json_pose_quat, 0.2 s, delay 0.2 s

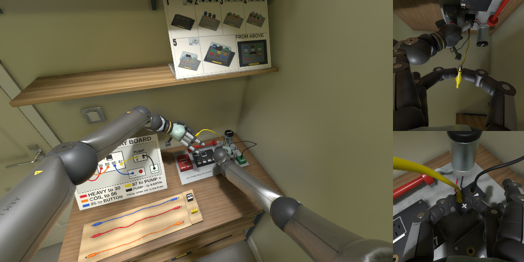R 781 -305 65, 70 -35 -61, -42 -91 4, 8, tips 0 -13 144, 23 78 145, 0 13 147, -23 78 145. L 725 -120 253, 8 -82 -57, 100 9 0, 4, tips 0 13 129, 23 -88 141, 0 -8 131, -23 -78 145. Base. Camera 142 -16 791, 75 -14 -64, -18 -98 0
{"right": {"position": [0.781, -0.305, 0.065], "rotation": [0.113, 0.880, -0.183, 0.424], "gripper": 0.008, "thumb": [0.000, -0.013, 0.144], "index": [0.023, 0.078, 0.145], "middle": [0.000, 0.013, 0.147], "ring": [-0.023, 0.078, 0.145]}, "left": {"position": [0.725, -0.120, 0.253], "rotation": [0.343, 0.596, 0.655, -0.313], "gripper": 0.004, "thumb": [0.000, 0.013, 0.129], "index": [0.023, -0.088, 0.141], "middle": [0.000, -0.008, 0.131], "ring": [-0.023, -0.078, 0.145]}, "base": [0.000, 0.000, 0.000]}

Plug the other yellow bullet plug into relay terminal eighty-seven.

{"right": {"position": [0.731, -0.286, 0.096], "rotation": [0.104, 0.882, -0.177, 0.424], "gripper": 0.022, "thumb": [0.000, -0.021, 0.144], "index": [0.023, 0.094, 0.136], "middle": [0.000, 0.020, 0.146], "ring": [-0.023, 0.092, 0.137]}, "left": {"position": [0.718, -0.120, 0.244], "rotation": [0.356, 0.596, 0.648, -0.314], "gripper": 0.000, "thumb": [0.000, 0.009, 0.126], "index": [0.023, -0.089, 0.140], "middle": [0.000, -0.001, 0.127], "ring": [-0.023, -0.077, 0.145]}}
